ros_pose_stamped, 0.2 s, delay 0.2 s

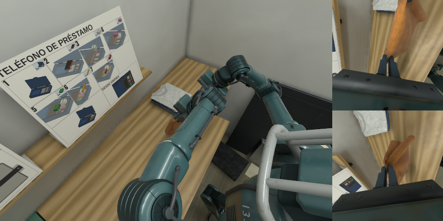R 440 -240 303, 49 23 -84, -86 -4 -51, 7. L 435 -104 303, 50 -3 -86, -86 -4 -50, 6. Base. Camera 241 219 825, 38 -49 -79, -78 -62 0
right_pose: {position: {x: 0.4398, y: -0.2399, z: 0.3031}, orientation: {x: -0.713, y: 0.643, z: -0.106, w: 0.259}}
right_gripper: {position: 0.0070}
left_pose: {position: {x: 0.4351, y: -0.1037, z: 0.3028}, orientation: {x: -0.695, y: 0.671, z: -0.199, w: 0.168}}
left_gripper: {position: 0.0064}
base: {forward: 0.0000, left: 0.0000, turn_left: 0.000}

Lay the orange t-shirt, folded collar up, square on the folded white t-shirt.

right_pose: {position: {x: 0.4415, y: -0.2403, z: 0.3030}, orientation: {x: -0.712, y: 0.642, z: -0.109, w: 0.262}}
right_gripper: {position: 0.0076}
left_pose: {position: {x: 0.4360, y: -0.1039, z: 0.3026}, orientation: {x: -0.694, y: 0.670, z: -0.203, w: 0.170}}
left_gripper: {position: 0.0071}
